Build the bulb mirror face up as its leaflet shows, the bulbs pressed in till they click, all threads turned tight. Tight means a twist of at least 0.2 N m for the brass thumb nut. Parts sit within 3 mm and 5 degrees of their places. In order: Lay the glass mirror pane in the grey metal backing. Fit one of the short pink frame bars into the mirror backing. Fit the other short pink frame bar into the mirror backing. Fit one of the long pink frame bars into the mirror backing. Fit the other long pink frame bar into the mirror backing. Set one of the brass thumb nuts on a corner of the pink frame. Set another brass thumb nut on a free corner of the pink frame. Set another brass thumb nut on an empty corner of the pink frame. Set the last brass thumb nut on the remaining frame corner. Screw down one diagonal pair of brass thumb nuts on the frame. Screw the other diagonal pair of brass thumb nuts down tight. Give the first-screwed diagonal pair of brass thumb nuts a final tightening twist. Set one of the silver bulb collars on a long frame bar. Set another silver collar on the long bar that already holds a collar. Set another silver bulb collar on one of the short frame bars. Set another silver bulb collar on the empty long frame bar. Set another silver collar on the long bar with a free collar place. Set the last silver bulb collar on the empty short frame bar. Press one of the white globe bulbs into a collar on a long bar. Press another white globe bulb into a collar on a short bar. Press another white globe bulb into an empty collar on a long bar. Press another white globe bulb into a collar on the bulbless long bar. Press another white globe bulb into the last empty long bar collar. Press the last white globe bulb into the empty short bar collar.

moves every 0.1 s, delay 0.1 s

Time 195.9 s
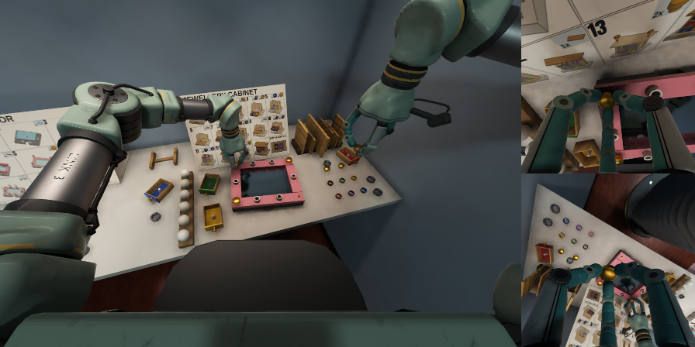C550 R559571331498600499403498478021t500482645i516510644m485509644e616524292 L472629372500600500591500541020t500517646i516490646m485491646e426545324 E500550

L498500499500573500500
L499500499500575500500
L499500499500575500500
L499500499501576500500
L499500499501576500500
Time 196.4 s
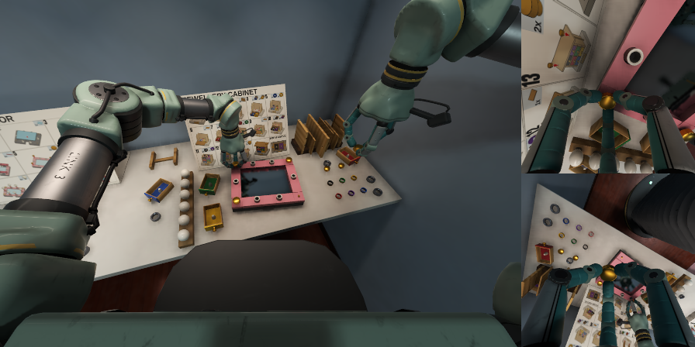C550 R559571331498600498403498478021t500482645i516510644m485509644e616524292 L472630372500600500585500447020t500517646i516490645m484491646e426544325 E500550

L499500499501576500500
L499500499500572500500
L500500499500553500500
hold
L500500499500512500500
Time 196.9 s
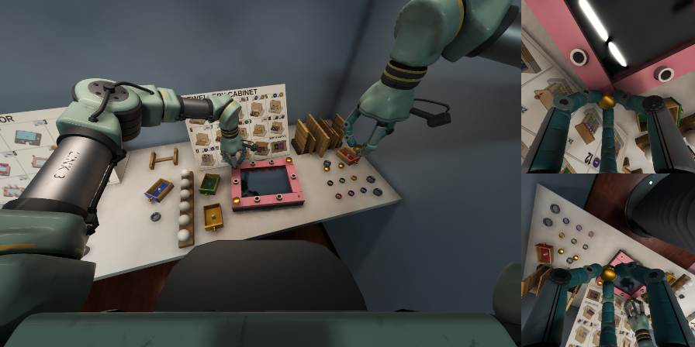C550 R559571331498600498403498478021t500482645i516510644m485509644e616524292 L472630372500600500509500400020t500517646i516490645m484491646e426544325 E500550

hold
hold
hold
Lt500496499i495503498m506502498
Rt501503498 Lt500500501i499500500m501500500
Rt501503498 Lt500501500i501499500m499499500
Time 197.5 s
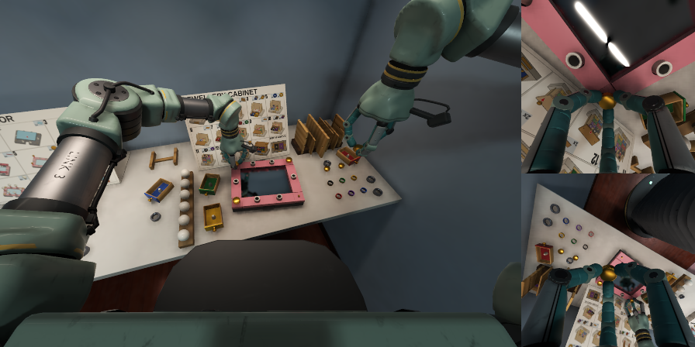C550 R559571331498600498403498478021t500482645i516510644m485509644e616524292 L472630372500600500503500400021t500517646i516490646m484491646e426543325 E500550

Rt501504499m505498498 L500500499t500503499i502499500m498498500
Rt501504499 Lt500504499i503498500m497498500
Rt501504499 Lt500506500i505497500m496497500
Rt501504498 Lt500505500i504498500m496497500
Rt501504498 Lm498498500
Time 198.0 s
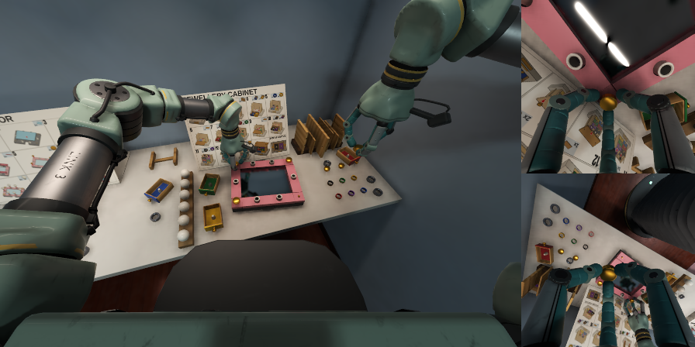C550 R559571331498600498403498478021t500481645i516510644m485509644e616524292 L472630372500600500503500400031t500523646i520488646m479488646e427544324 E500550

Rt501504498 Lt500502500i502500501m499499500
Rt501503499 Li501500501
Rt501503499
Rt501503499
Rt501504498
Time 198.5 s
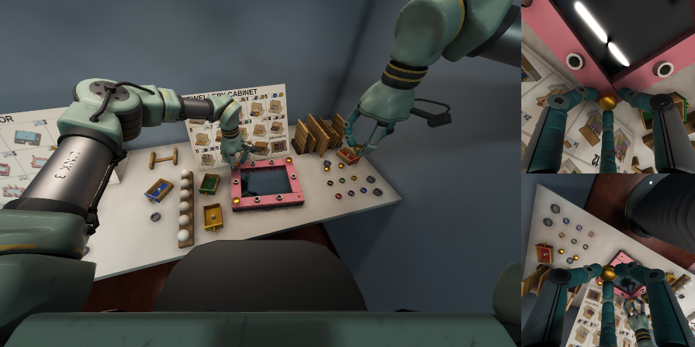C550 R559571331498600498403498478021t500481645i516510644m485509644e616524292 L472630372500600500503500400036t500526646i522487647m478487646e427544324 E500550

Rt501504498
Rt501504498
Rt501503499
Rt501503499
Rt501503499
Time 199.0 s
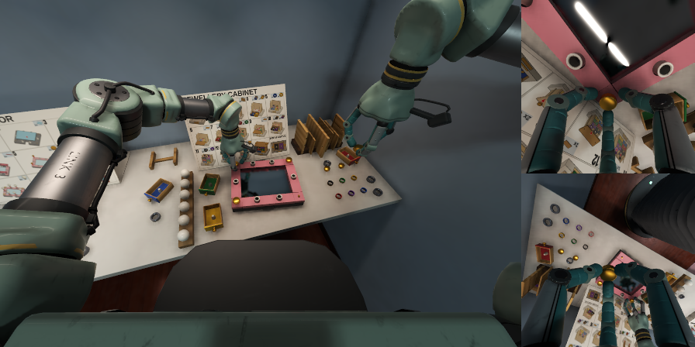C550 R559571331498600498403498478021t500481645i516510644m485509644e616524292 L472630372500600500503500400036t500526646i522487647m478487646e427544324 E500550

Rt501504498 L500498498
Rt501504498 L501498498
Rt501504498
Rt501503499
Rt501503499
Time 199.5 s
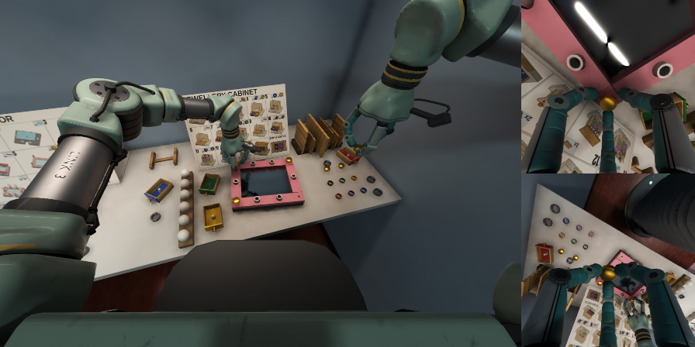C550 R559571331498600498403498478021t500482645i516510644m485509644e616524292 L472630372500600500503500400036t500526646i522487647m478487646e427543324 E500550

Rt501503499
Rt501504498
R498500499500499500500t501504498 L499497499
R494505500500492500500t501504498 L499485499
R490512500500484500500t501503499 L499472499500499500500
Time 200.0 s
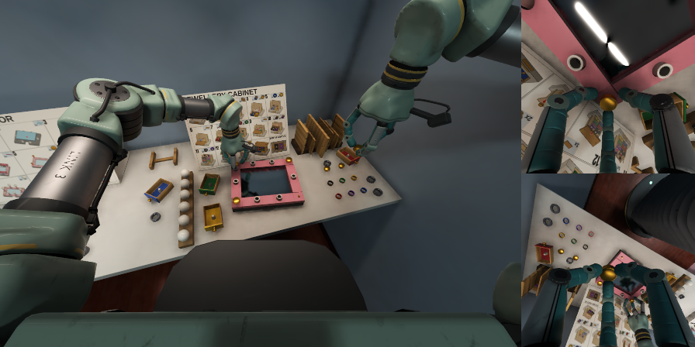C550 R558571331498600498403498476021t500482645i516510644m485509644e616524292 L473629372500600500503500400036t500526646i522487647m478487646e427543324 E500550

R486517500500478500500t501503499 L499465499500493500500
R484519500500476500500t501503499 L499467498500487500500
R483519501500475500500t501504498 L499477498500488500500
R483519501500475500500t501504498 L499487498500492500500
R484519501500475500500t501504498i493496497
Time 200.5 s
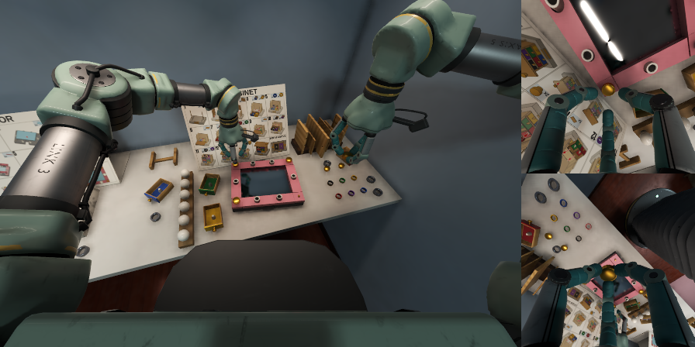C550 R553579332499600497415498447021t500482645i516510644m485509644e613527297 L472618372500600500514500401036t500526646i522487647m478487646e426536323 E500550

R484520501501475500500t501503499
R484520501501474500500t501503499
R484520501500474500500t501503499
R484519501500475500500t501504498m506498497
R484519501500475500500t501504498
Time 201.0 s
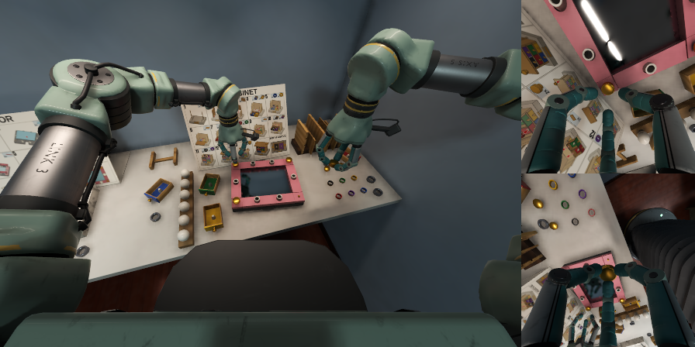C550 R547587333500600497437498423021t500481645i516509644m485509644e610529300 L472618372500600500515500401036t500526646i522487647m478487646e426536323 E500550

R484519501500475500500t501504498
R484520501500475500500t501504499
R484520501500475500500t501503499
R485521501500475500500t501504499
R485520501501475500500t501504498
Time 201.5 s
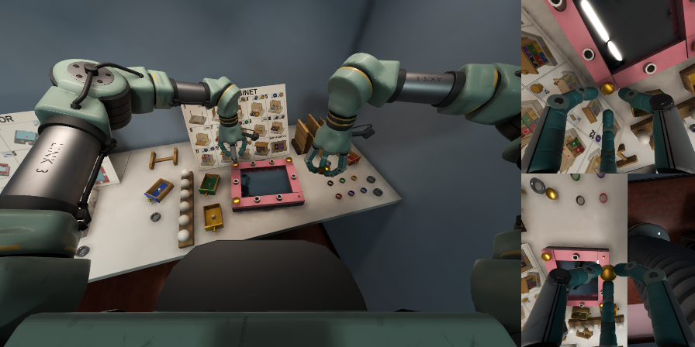C550 R541596334501600497470497405021t500481645i516509644m485509644e604533306 L472618372500600500515500401036t500526646i522487647m478487646e426536323 E500550

R485520501501475500500t501504498
R485520500501475500500t501504498
R486521501500475500500t501504498
R487522500500474500500
R488522501500474500500t501504499
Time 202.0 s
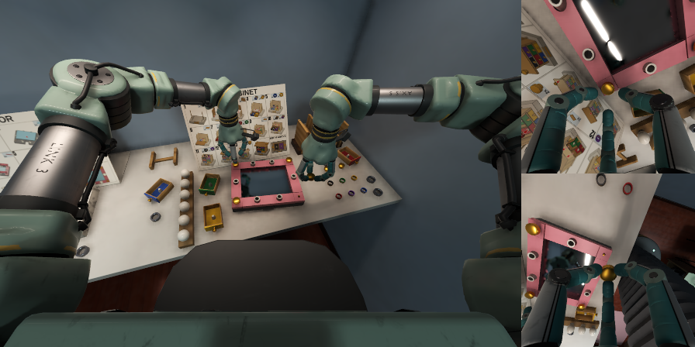C550 R536604334502600498502498400021t500481645i516509645m485509644e600536310 L472618372500600500515500401036t500526646i522487647m478487646e426536323 E500550

R489522500500475500500t501503499
R491523500500476500500t501504499
R494524499500483500500t501504498
R497524499t501504498m505499498
R499517499t501504498
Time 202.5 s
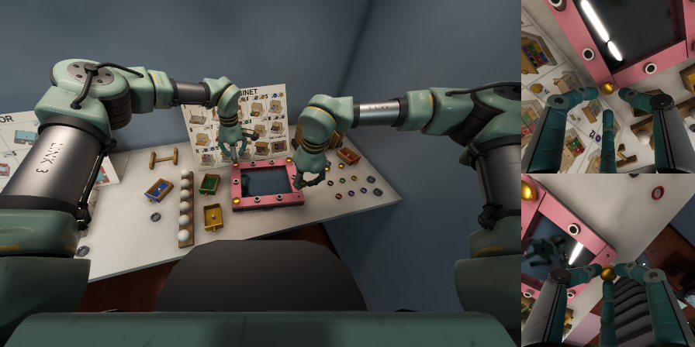C550 R532614335502600498533497406021t500481645i516509645m485509644e596540313 L473618372500600500515500401036t500526646i522487647m478487646e426536323 E500550

R500509499t501504498
hold
Rt501503499
Rt501503499
Rt501503499
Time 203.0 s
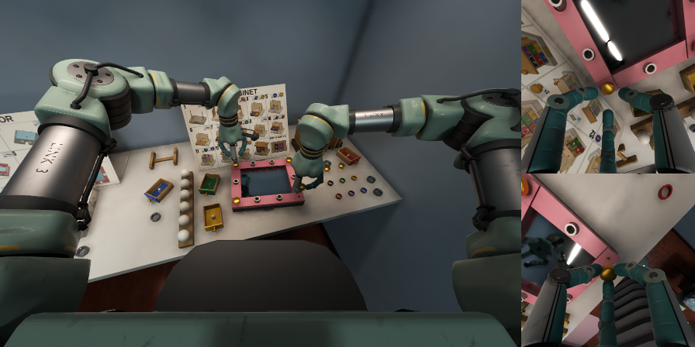C550 R532618335502600498534498406021t500481645i516509645m485509644e595543314 L472618372500600500515500401036t500526646i522487647m478487646e426536323 E500550

Rt501504498
Rt501504498
R501499498t501504498
Rt501504499
Rt501503499
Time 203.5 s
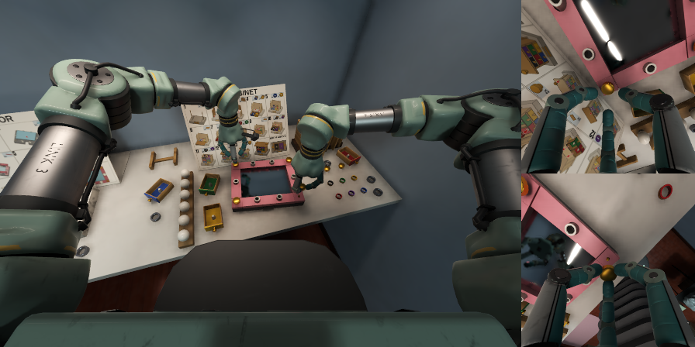C550 R532618335502600498534498406021t500482645i516509645m485509644e596543313 L472618372500600500515500401036t500526646i522487647m478487646e426536323 E500550

Rt501504499
R500498499t501504498i493497497m505498498
Rt501504498
Rt501504498
R499505499m506498498
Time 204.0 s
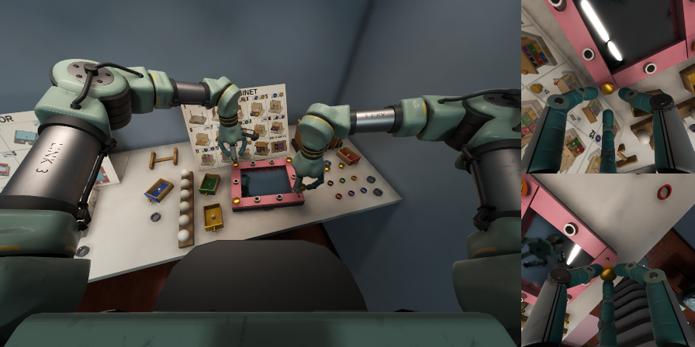C550 R533618335502600498534498406021t500482645i516510645m484509644e596543313 L472618372500600500515500401036t500526646i522487647m478487646e426536323 E500550

R498518498500499500500t501503499
R497527498t501503499
R498526498t501503498
R499521499t501504498
R500516499t501504498
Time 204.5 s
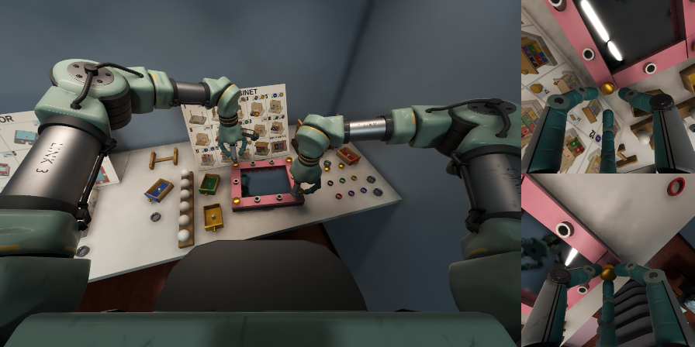C550 R532625334502600498535497406021t500482645i516510645m485509645e595547314 L472618372500600500515500401036t500526646i522487647m478487646e426536323 E500550

R500511498t501503499
R500506498t501503499
Rt501503499
Rt501504498
Rt501504499i493496497
Rt501504499
R500500499501504499500t501503499
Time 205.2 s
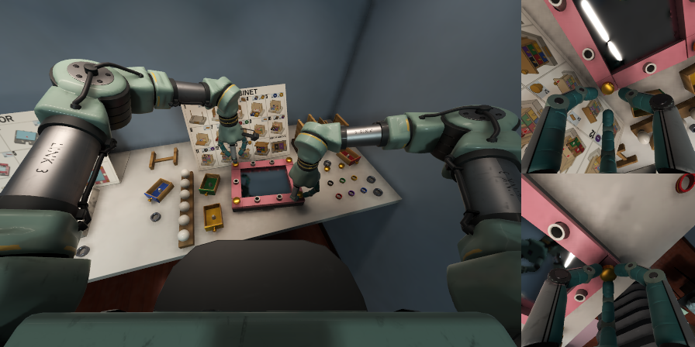C550 R532629334502600498535498406021t500482645i516510645m485509644e595550314 L473618372500600500515500401036t500526646i522487647m478487646e426536323 E500550

R500500499501523499500t501503498
R500500499501545499500t501503498
R501499499502563499500
R501499499502571499500t501504499e503515498
R501499499502574499500t501504499
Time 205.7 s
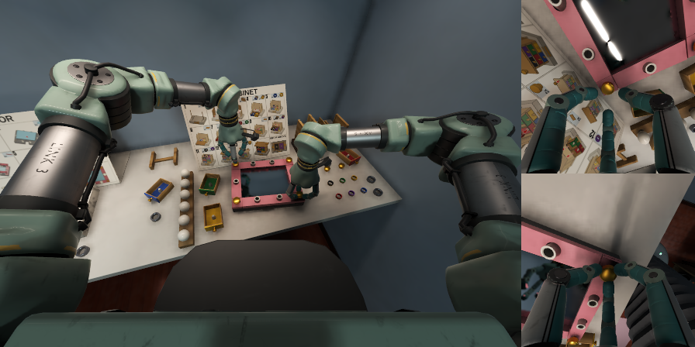C550 R532629335503600499479499402021t500481645i516509645m485509644e596554314 L473618372500600500515500401036t500526646i522487647m478487646e426536323 E500550

R501500499502575499500t501504499i493497497
R501500499502575499500
R501500499502575499500t501504498m505497497
R501499498502575499500t501504498
R500499498502571499500
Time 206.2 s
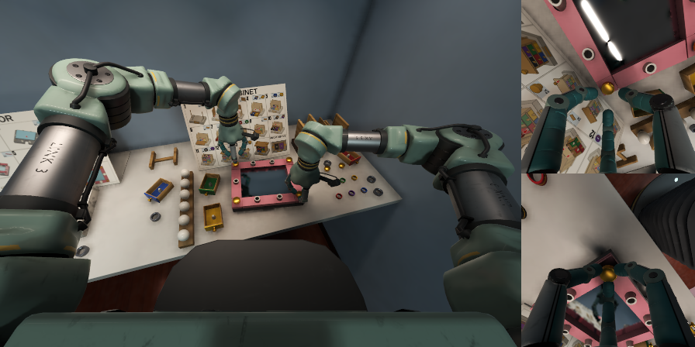C550 R532629335502600499409502458021t500482645i516509645m485509644e597560313 L473618372500600500515500401036t500526646i522487647m478487646e426536323 E500550

R500499498501552499500
hold
hold
Rt501503499i493497497
Rt501503499
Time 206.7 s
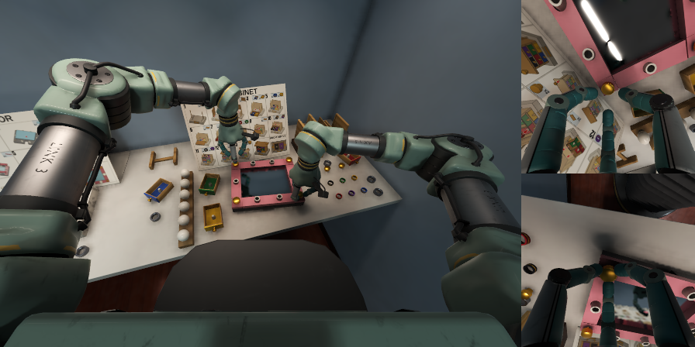C550 R532629335502600499401503513021t500482645i516510644m484509644e597565312 L473618372500600500515500401036t500526646i522487647m478487646e426536323 E500550

Rt501503499
Rt500502499i497498498m503499499
Rt500500499i500499500m501500500
Rt500498500i501501500m499501500
Rt500497500i502501500m498501500
Ri502501500
Rt500499500
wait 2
R500486499 L499498499500493500500
R500475499500499500500 L499496498500486500500
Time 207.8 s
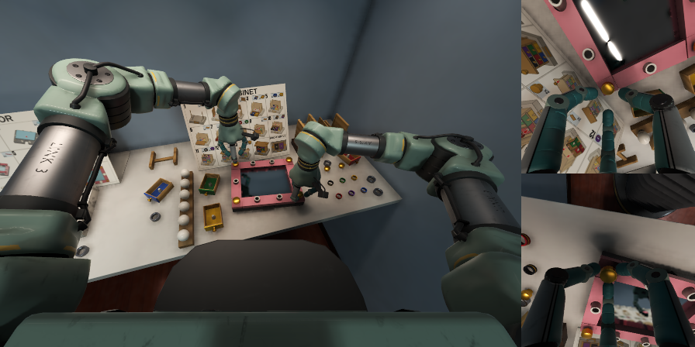C550 R532629334503600498401503513027t500478645i518511645m482511644e597565312 L472618372500600500516500401036t500526646i522487647m478487646e426536323 E500550

R500471499500494500500 L499495498500480500500
R499477499500487500500t500498501i502501501m499501501 L499494498500478500500
R499485499500482500500t500497501i503501501m497501501 L499495498500477500500
R499489499501479500500t500497501m497502501 L499495498500477500500
R500492499501478501500t500498501i502501501m497502501 L499496498500477500500
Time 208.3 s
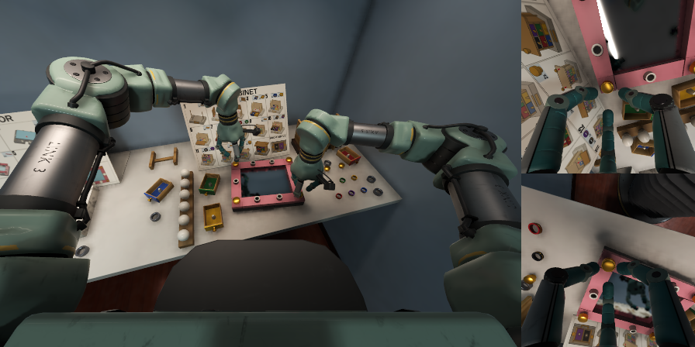C550 R532621335503600499400503499031t500476646i520512645m480511645e597560313 L472616372500600500541500409036t500526646i522487647m478487646e426535323 E500550

R500492499500477501500t500498501i502501501m498501501 L499495498500477500500
R500493499500477501500 L499495498500477500500
R500492499500477500500 L500495498500477500500
R500492499500477500500 L499496498500477500500
R500492499500477500500 L499496498500477500500
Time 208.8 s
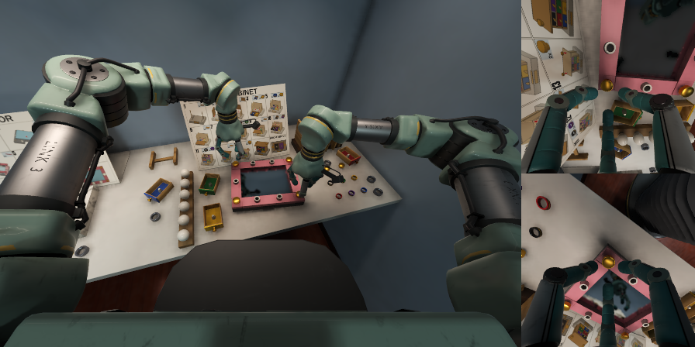C550 R532618335502600500406502465035t500474647i522513646m478513646e598555313 L472615371500600499570500429036t500526646i522487647m478487646e425534323 E500550

R500493499500477501500 L499495498501477500500
R499493499500478501500 L499496498501479500500
R499493499500478501500 L500505498500485500500
R499492499500478500500 L500513498500491500500
R500492499500477500500 L500514498
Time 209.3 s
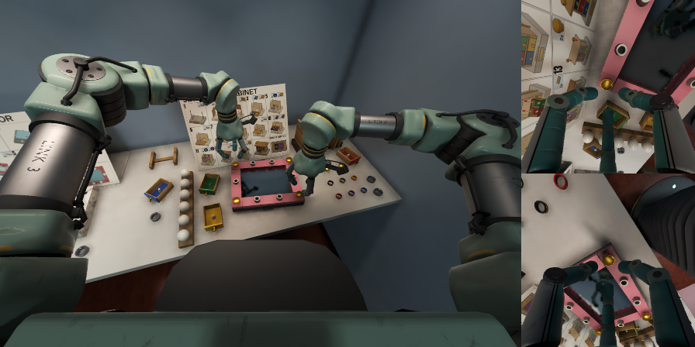C550 R532616335501600500420501440035t500474647i522513646m478513646e598552312 L472615371500600500586500448036t500526646i522487647m478487646e425534323 E500550

R500494499500478500500 L499509499
R500503499500484501500
R500512498
R500513498
R499509499
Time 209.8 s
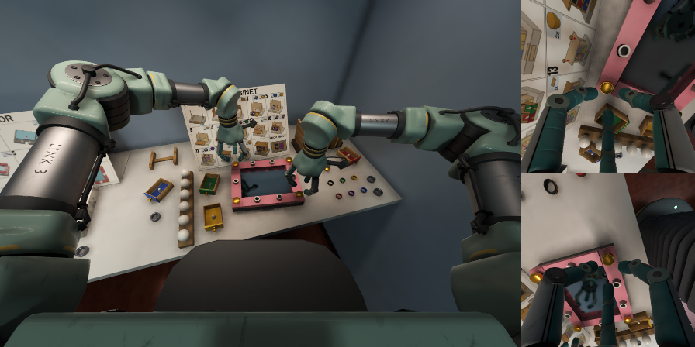C550 R532616335500600500436500423035t500474647i522513646m478513646e599550312 L472618371500600500587500450036t500526646i522487647m478487646e425536323 E500550

hold
R499500499
hold
hold
R500511499 L500511499
R500522498 L499522501
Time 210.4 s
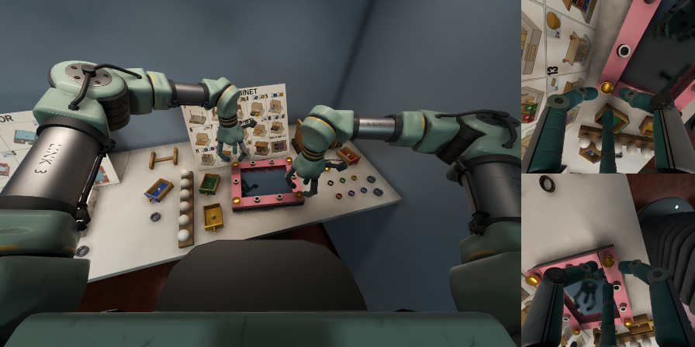C550 R532618335500600500436500423035t500474647i522513646m478513646e599552312 L472618371500600500587500450036t500526646i522487647m478487646e425536323 E500550

R500528498 L499528501
R500524498 L499524501
R500519499 L500519499
R500516498 L500516498
R500511499 L500511498
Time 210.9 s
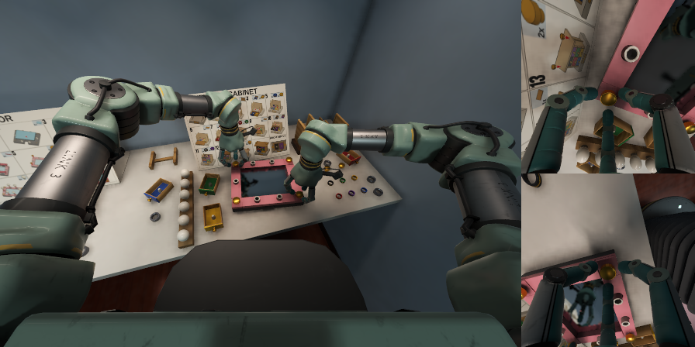C550 R532628334500600500436500423035t500474647i522513646m478513646e598558312 L472628372500600500587500450036t500526646i522487647m478487646e426542324 E500550

hold
hold
hold
R499496499 L500496499t500500501
R499494499500496500500 L500494499500497500500
R499493499500478500500 L500493499500478500500
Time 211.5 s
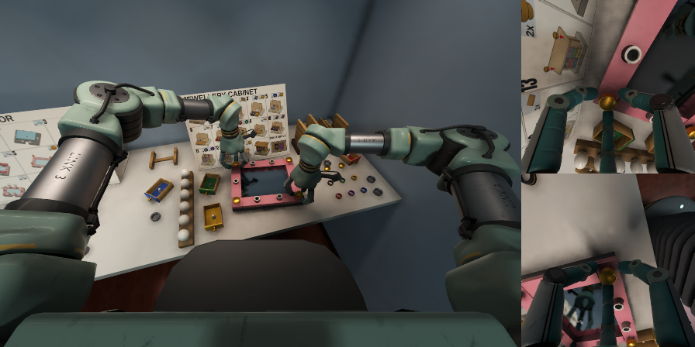C550 R532630335500600500436500423035t500474647i522513646m478513646e598560312 L472630372500600500587500450036t500526646i522487647m478487646e426544325 E500550

R500495499500457499500 L500494499500457500500
R500497499500440499500 L499496498500439500500
R500497499500432500500 L499498498500431500500e503502501
R500498499500430500500 L499499498500429500500
R500498499500429500500 L499499499500428500500
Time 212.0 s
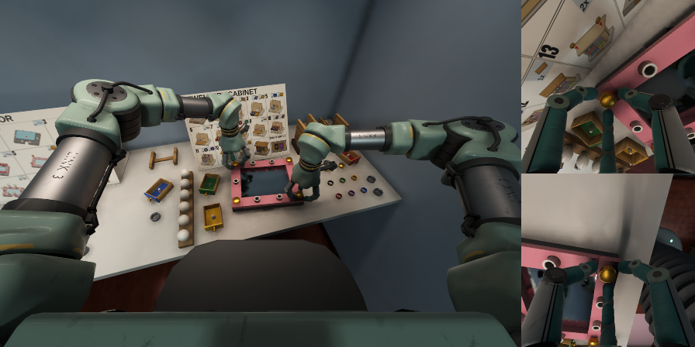C550 R532629334500600500485500401035t500474647i522513646m478513646e597554313 L472628372500600500600500503036t500526647i522487647m478487646e426544324 E500550

R499499499500429500500 L500498499500428500500
R499499499500429499500e492480504 L500498498500428500500
R499499499500429499500 L500499498500428500500
R500498499500429499500 L499499498500428500500
R500498499499429500500 L499499499500428500500
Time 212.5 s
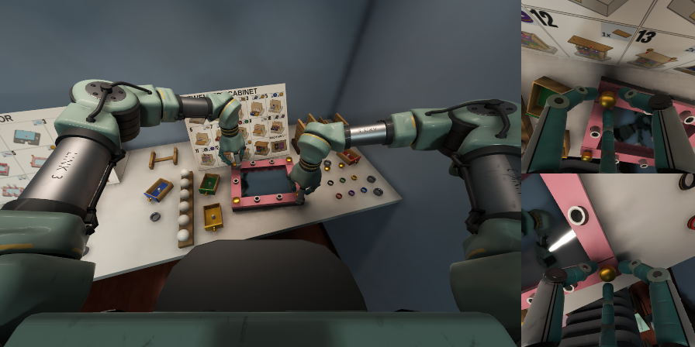C550 R532628335500600501574500433035t500474647i522513646m478513646e595546314 L472628372500600500552500585036t500526647i522487647m478487646e426544324 E500550

R500498499499429500500 L499498499500428500500
R500499499499429500500 L500499499500428500500
R500499499500429500500 L500499498500428500500
R500499499500429500500 L500499498499428500500
R500498499500429500500 L499499498499428500500
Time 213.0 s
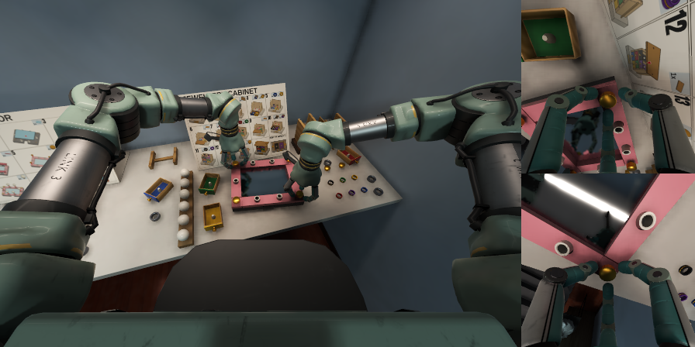C550 R532628335500600500594500534035t500474647i522513646m478513646e593539314 L472628372500600500448500585036t500526647i522487647m478487646e425545324 E500550

R500498499500428500500 L499498499500428500500
R499498499500428500500 L499499499500429500500
R499499499500429500500 L500498499500429500500
R499499498500429500500 L500499498500428500500
R500499499500429500500e489487503 L500499498500428500500e504503500
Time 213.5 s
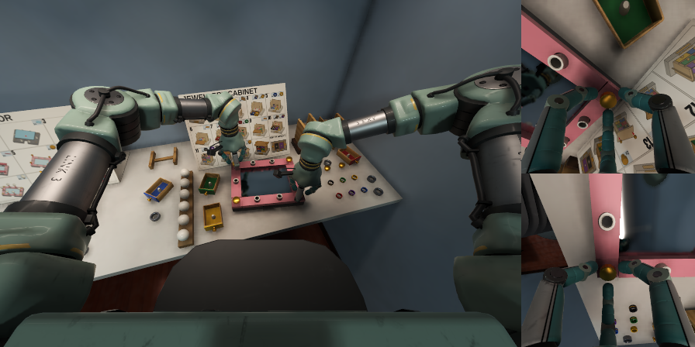C550 R532628335500600500533500594035t500474647i522513646m478513646e591535315 L472628372500600500401500514036t500526647i522487647m478487646e424547324 E500550

R500499499500432499500t500505500i497498500m503499500 L500499498500431500500t500495499i496502500m503502500
R500499499500450499500i496498500m503498500 L500499499500449500500t500494499
R500500499500470500500t500505500i496498500m503498500 L500500499500470500500t500494500i496503500m503502501
R500500498500487500500t500505500i496498500m503498500 L500500499500487500500t500495500i496503500m504502500
R500499499500494500500t500505500i496498500m503498500 L500499499500495500500t500496500i496503500m504502500
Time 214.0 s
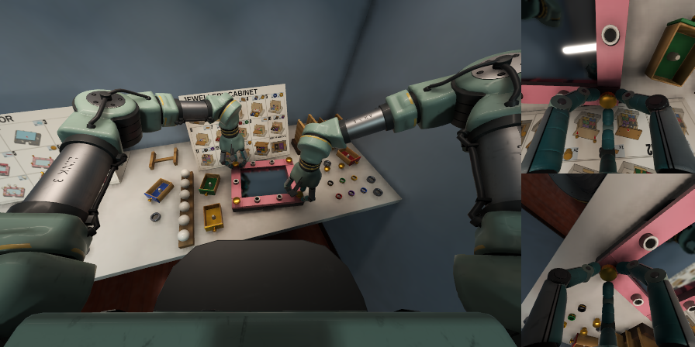C550 R532629335500600500452500588027t500479647i519511646m481511646e588531315 L472629372500600500424500435026t500520647i518489647m481489647e424548324 E500550

R500499499500498500500t500501499i496498500m503498500 Li495502500m505503500
R500499499500504500500i501500500m504498501 L500499498500504500500t500499499i498500499m501501499
R500499499500524500500t500500499 L500499498500524500500t500495498i494503497m505503497
R500499499500546500500t500502499i497498498m501500499 L500499498500546500500t500491496i490506494m510506494
R500499499500563500500t500506499i491496497m504497497 L500498499500563500500t500490495i488508493m513507493
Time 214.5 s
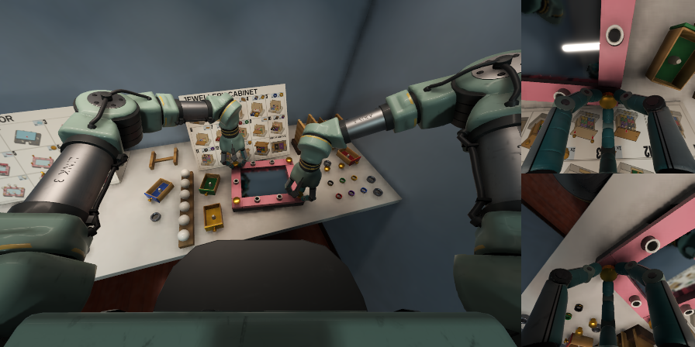C550 R533629335500600500455500589023t500480646i518510647m484509647e588531315 L472629372500600500422500437022t500518647i516490647m483490647e424548324 E500550

R500499499500571500500t500508497i488494495m507495495 L500498499500570500500t500490496
R500499499501573500500i488495495m508494495 L500498499500572500500i490509494m512506494
R500499499501574500500t500508497i487495495m509493495 L500498499500573500500
R501499499501574500500t500509496i486495494m510493494 L500498499500574500500
R501498499500574500500 L500498499500574499500
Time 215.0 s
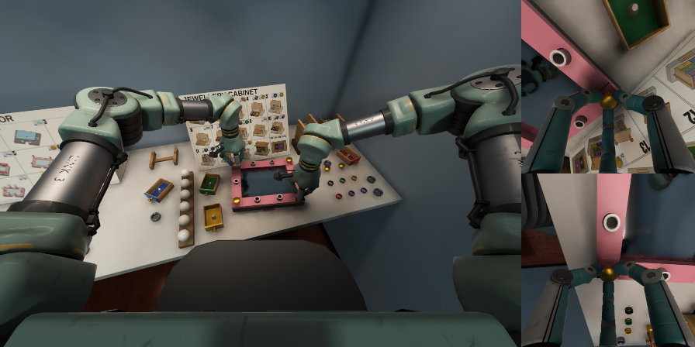C550 R532629335500600500553500585020t500482646i516508646m485509646e591537315 L472629372500600500406500534020t500517646i515491646m484491646e425546324 E500550

R501498499500574500500m511493494 L500498498500574499500
R500498499500574500500 L500498498501573499500
R500499499501573500500 L500498498501573500500
R500498498501573500500 L500498498501573500500
R501498498501573500500 L500498498500574500500
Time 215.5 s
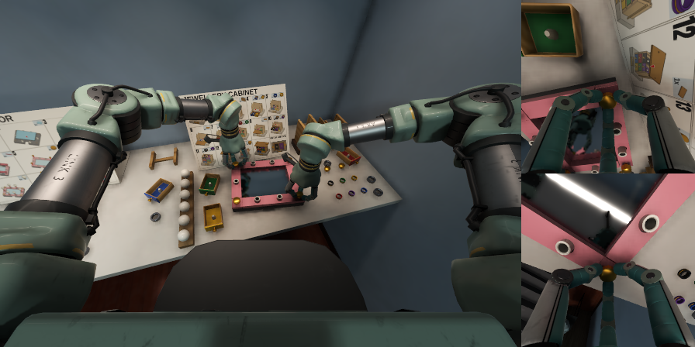C550 R532629335500600500600500499020t500482646i516508646m485509646e594543314 L472629372500600500479500598020t500517647i515491646m484491646e426545324 E500550

R501498498500574500500 L500498498500574500500
R500498499500574500500 L500498498500574500500
R500499499500574500500 L500498498500573500500
R500498499501574500500 L500498498500573500500t500490495i490509494m511506495
R500498499501574500500e504516498 L500498498500573500500
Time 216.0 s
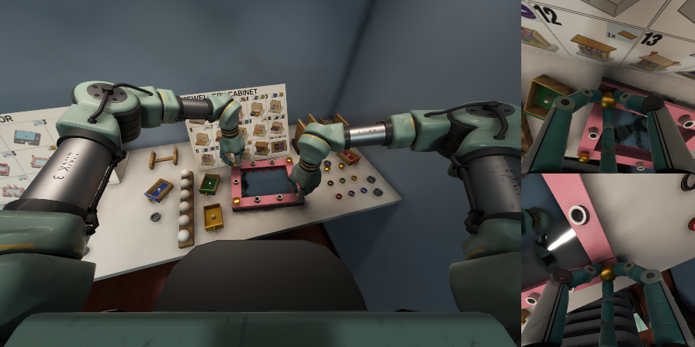C550 R532629334500600500561500420020t500482646i515509646m484509646e596549313 L472629372500600500565500576020t500518647i515491646m484491646e426544324 E500550

R500498499501574500500 L500498498500574500500
R500498499500573500500 L500497498500574500500
R500498499500573500500 L500497498500574500500
R500498499500573500500 L500497498500574500500
R500498499501574500500 L500498498500574499500
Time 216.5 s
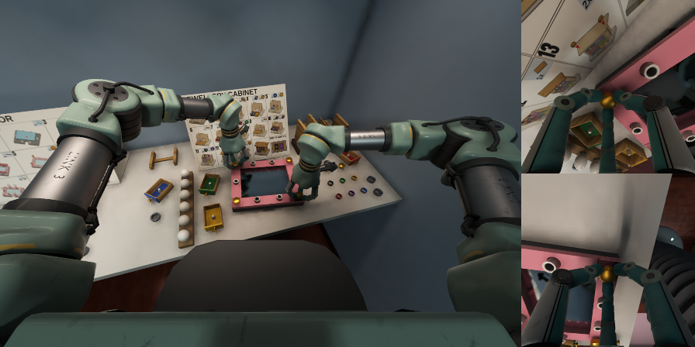C550 R532629334500600500464500407020t500483646i515509646m484509646e598556312 L472629372500600500599500485020t500517646i516491646m484491646e426544324 E500550

R500498499501574500500 L500498498500573499500
R500498499501574500500i487495494m512491494 L500498498500573499500
R500498499500574500500 L500497498501573500500
R500498499500574500500 L500497498501574500500
R500498499501570500500 L500497498501570500500
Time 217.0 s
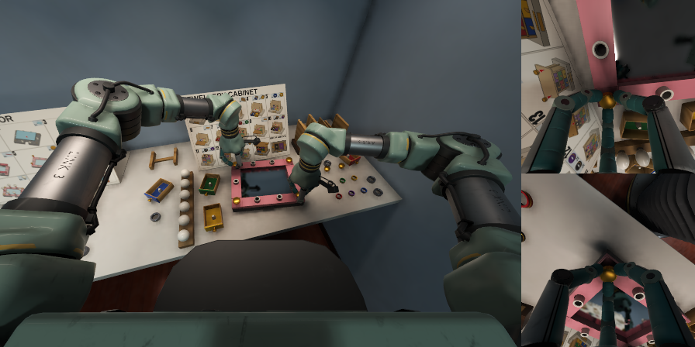C550 R532629334500600500402500482020t500483646i515510647m484509646e598565311 L472629372501600500540500408020t500517646i516491646m484490646e427543324 E500550

R500498499501551500500 L500498498500551500500
R500498499501529500500 L500498499500529500500
hold
hold
Li490510494
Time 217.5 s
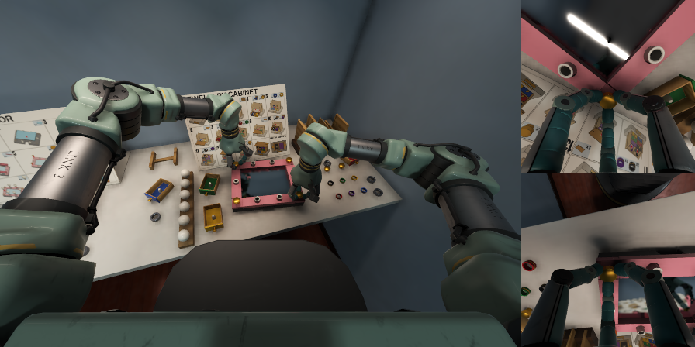C550 R532629334500600500411500545020t500483646i515510647m484509646e598571310 L472629372500600500476500403020t500517646i516491646m484490646e427543324 E500550

hold
R500498500500498500500t500504498i493497497m506496497 L500497498500499500500t500495498i495505497m505503497
R500498500500496500500t500501500i499500500m501500500 L500497498500497500500t500499500i500499500m500500501
R500498500500494500500t500499500i501501500m499501500 L500497498500495500500t500501500i501499500m499499500
R500497499500493500500t500497500i502501500m497501500 L499497498500494500500t500503500i502499500m498499500
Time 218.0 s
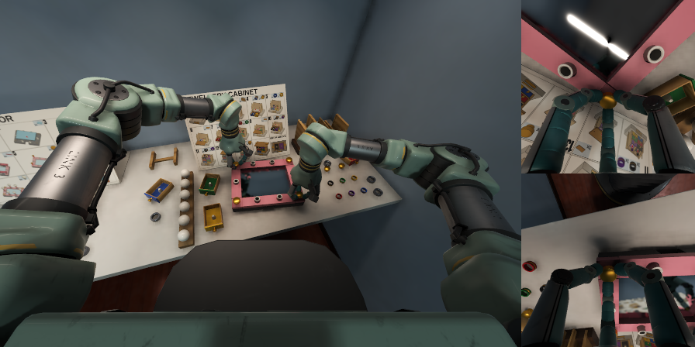C550 R532629334500600500411500545021t500482646i516510647m484509647e598571310 L472629372500600500476500403022t500518647i516491646m483490646e427543324 E500550

R500497499500482500500t500496500i503502500m497502500 L499497498500483500500t500504499i503498499m497499499
R500498499500463500500t500494500i505503500m496503500 L499498498500463500500t500505500i504498500m496498500
R499498498500444500500t500496500i504502499e498481505 L500498498500443500500t500504500i504498500
R499499498500433500500 L500499498500431500500m498499500
R498498498500429500500t500499500 L500499498500427500500t500502500
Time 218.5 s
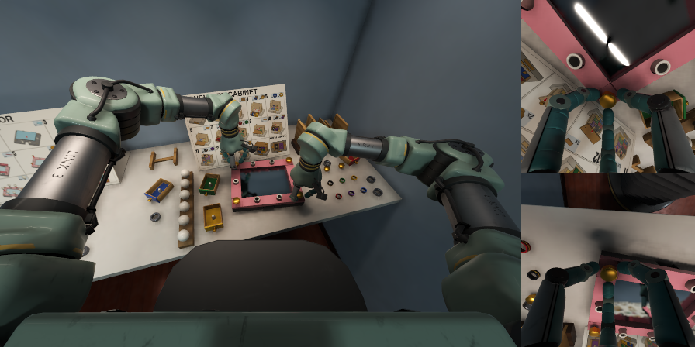C550 R532629335500600500401500513033t500476647i521513647m479512647e598567311 L472629372500600500510500400032t500524646i520488646m479488647e426543324 E500550

R499499498500428500500m499500500 L499499499500426500500t500501500
R499498499500427500500 L499498499500425500500
R499499499500427499500 L499498499500425500500
R499498499500427499500 L500498499500425500500
R499498499500427499500 L500499498500425500500
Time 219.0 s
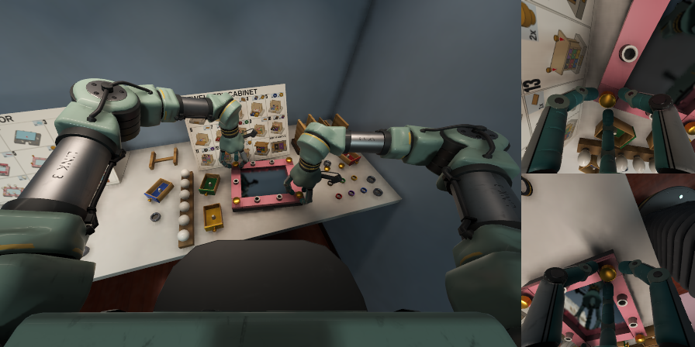C550 R532629334500600500435500424035t500475647i522513646m478512647e598559312 L472629372500600500590500456034t500525646i522488646m478487646e426543324 E500550

R500498499500428500500 L499499498500425500500e503502501
R500499499500428500500 L499499498500425500500
R500499499500427500500 L499498499500425500500
R499499499500427500500 L500498499500426500500
R499498499499427500500 L500499499500426500500
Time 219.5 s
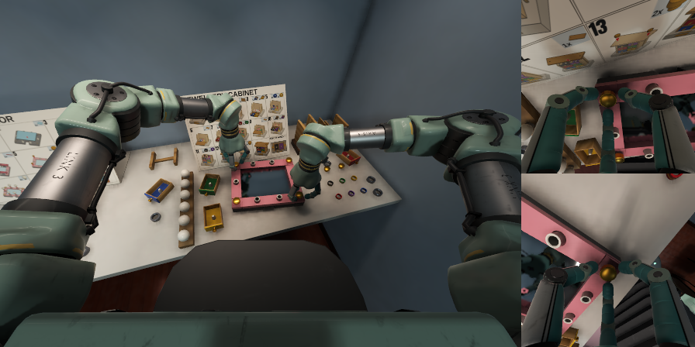C550 R532629334500600501529500404035t500475647i522513646m478512647e596551313 L472629372500600500584500555034t500525646i522488646m478487646e426544324 E500550

R499498499499427500500 L500499498500425500500
R500498499500427500500 L499499498500425500500
R500499499500427500500 L499498498500425500500
R500499499500428500500 L499499499500425500500
R500498499500428500500e490483503 L500499499500425500500
